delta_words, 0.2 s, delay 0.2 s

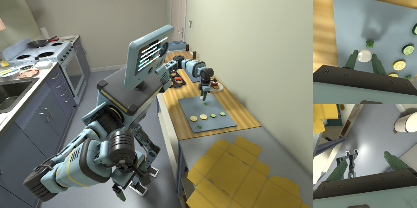R -115 567 265, 0 100 0, -52 0 -86, 110. L 330 750 1002, -1 100 -1, 9 -1 -100, 41. Base. Camera 823, -3 62 78, 100 6 0

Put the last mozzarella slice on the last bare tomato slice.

R right 0 L left 37 up 1 away 95 tipaway 0 close 1 B500500500
